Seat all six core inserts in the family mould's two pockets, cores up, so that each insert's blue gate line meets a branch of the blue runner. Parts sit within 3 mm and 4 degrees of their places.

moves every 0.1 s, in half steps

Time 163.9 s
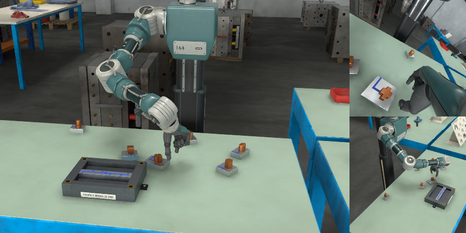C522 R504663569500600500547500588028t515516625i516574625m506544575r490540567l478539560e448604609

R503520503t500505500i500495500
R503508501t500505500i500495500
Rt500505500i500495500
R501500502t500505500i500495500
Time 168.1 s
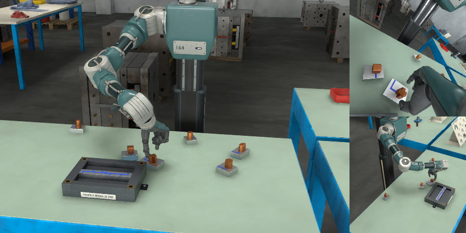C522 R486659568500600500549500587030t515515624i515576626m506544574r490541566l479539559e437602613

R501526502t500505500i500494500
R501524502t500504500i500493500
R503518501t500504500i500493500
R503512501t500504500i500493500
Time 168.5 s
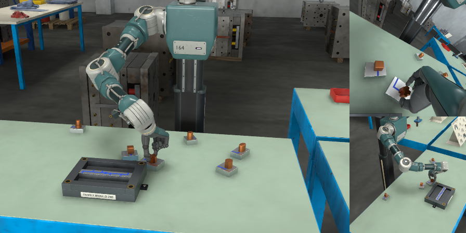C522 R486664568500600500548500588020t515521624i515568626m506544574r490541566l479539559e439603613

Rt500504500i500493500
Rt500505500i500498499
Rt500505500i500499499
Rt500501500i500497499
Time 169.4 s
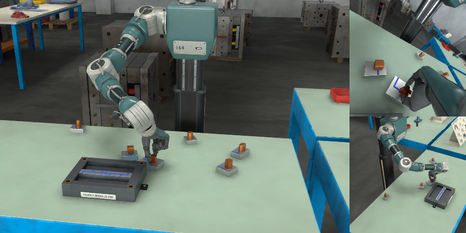C522 R486665568500600500548500588011t515528624i516564626m506544571r490541563l479539556e439604613

R501488502m500500497l501501498
R501474502m500500497r500500497l500500498e492484495
R503454501
R504438501m500500497r500500497l500500498
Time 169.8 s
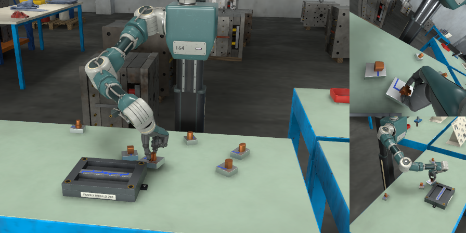C522 R485662568499600500548500588011t515528624i515564626m506544567r490540560l479540554e438602613

R503432503
R503442503m500500497r499501498l500501498
R503464501500500500500
hold
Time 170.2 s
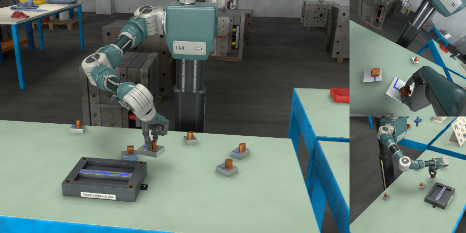C522 R486652568500600500548500588011t515528624i515564626m507544564r490541557l479540552e436598612

Rm500501498r500501499l500501499
hold
R503492503
R501488502500506500500
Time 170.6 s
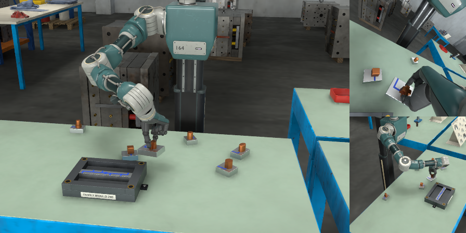C522 R486651568500600500548500588012t515528624i515564626m507545562r490542556l478541551e436598612

R497484499500514500500
R491486493503534501500
R484490486504554501500
R479494482504572501500
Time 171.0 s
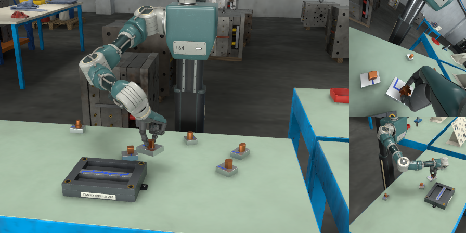C522 R484650566500600502566499575012t515528624i515564626m507545562r490542556l478541551e432599615

R476494481504580499500e456506537
R475494479504582499500e452504543
R475494479503582497500e453506547
R476494481503584497500e453508553
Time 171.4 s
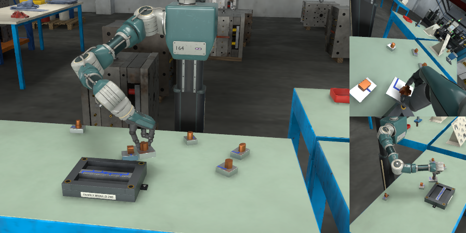C522 R478650562503600505596496527012t515528624i515564626m507545562r490542556l478541551e423600623

R476494481503584497500e455506557
R474494482502584495500e457504556
R474494480501584496500e458500555
R474496480501584496500e462498554
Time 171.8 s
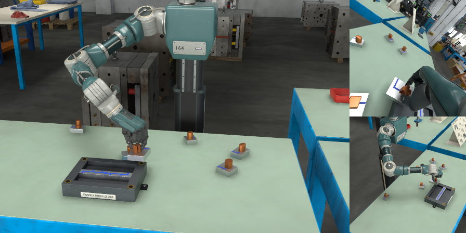C522 R473650557508600504594493468012t515528624i515564626m507545562r490542556l478541551e414601635

R476494481500582494500e467494550
R476494481498584494500e471492544
R476494481497584497500
R476494481496584495500
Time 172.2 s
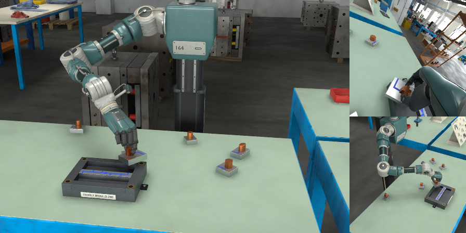C522 R467650553513599498560490421012t515528624i515564626m507545562r490542556l478541551e408600644

R478492480496584495500
R479494482494582496500
R481492482495578498500
R484492486496562499500
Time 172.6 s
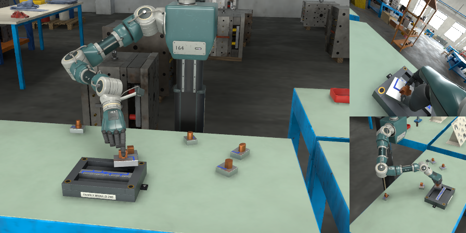C522 R462650549513598488508487401012t515528624i515564626m507545562r490542556l478541551e409605648

R490492489496544499500
R496494495496524501500
hold
hold
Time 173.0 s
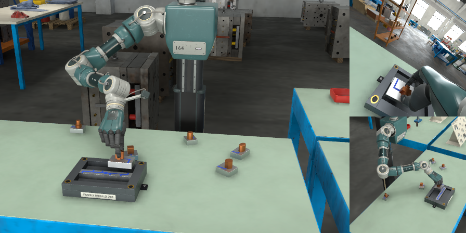C522 R460650547510598484487485402012t514528624i515564626m507545562r490542556l478541551e411609647

hold
hold
hold
hold
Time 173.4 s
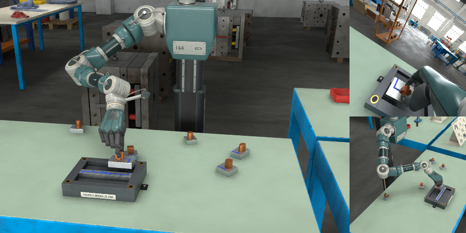C522 R460650547510598484487485402012t514528624i515564626m507545562r490542556l478541551e411609647

R500502506496504499500
R500508511494506500500
R500512513494504500500
R503506508t507539481r500501499
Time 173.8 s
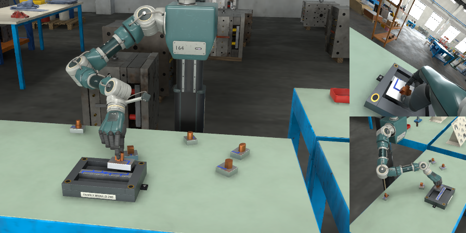C522 R460652548509598481485482403012t514528624i515564626m507545562r490542556l478541551e412611650

R503500509
R503496509502500499500
R502494506508502499500
R501498497516502498500
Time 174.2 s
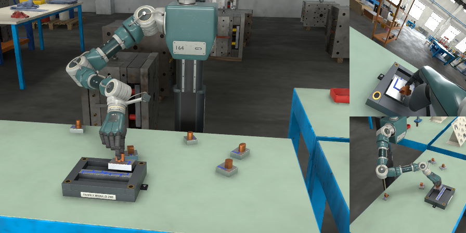C522 R460653549510598482484484403012t515528624i515564626m507545562r490543556l478541551e412611650

R500502494520500497500
R500504494519500495500
R501506496512500493500
R504508499504500494500
